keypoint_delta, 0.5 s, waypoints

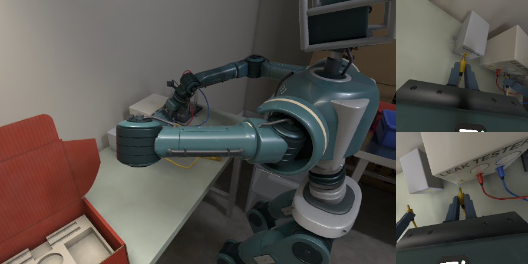R -113 548 935, -45 89 12, 54 16 83, 13. L -193 554 780, -45 73 51, 41 -34 85, 13. Base. Camera 671, 2 54 84, 100 -3 0

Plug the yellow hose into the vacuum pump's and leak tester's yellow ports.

R507580494473477524458474505 L499559533504500500512492523 B500500500
